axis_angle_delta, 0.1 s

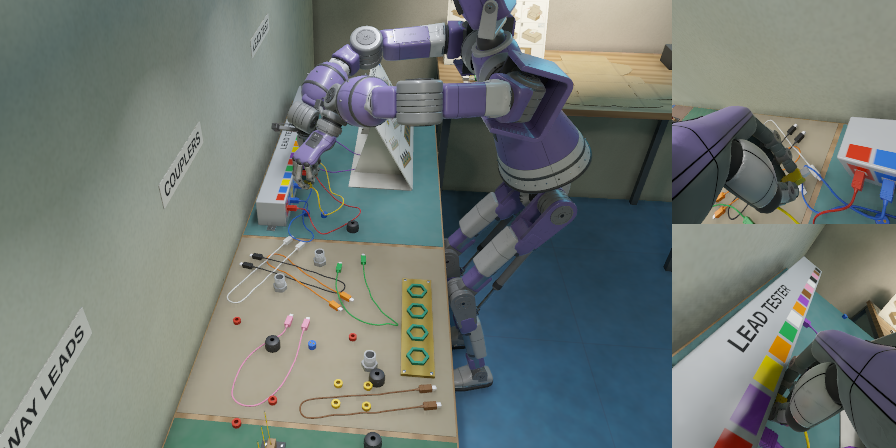R 558 -134 53, -2 0 -100, -17 -99 0, 6, tips 18 36 125, 22 60 126, 4 53 122, -10 41 66. L 562 167 160, 2 0 -100, -76 -65 -1, 8, tips 15 -35 124, 24 -58 125, 7 -57 125, -10 -43 56. Base. Camera 571 1410 966, -5 -79 -60, -100 7 -1

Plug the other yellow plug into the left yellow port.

right position: 0.8 -0.3 0.0; rotation: -0.07 -1.00 0.00 1.4; gripper: 2.5; thumb: -0.5 -0.9 -0.2; index: 0.4 0.6 -0.2; middle: 0.3 1.7 0.4; ring: 0.0 0.0 0.0
left position: 0.3 -0.1 -0.2; rotation: 0.18 0.98 0.01 0.2; gripper: 0.0; thumb: 0.1 -1.7 -0.6; index: -0.2 0.7 -0.3; middle: -0.1 0.8 -0.4; ring: 0.0 0.0 0.0
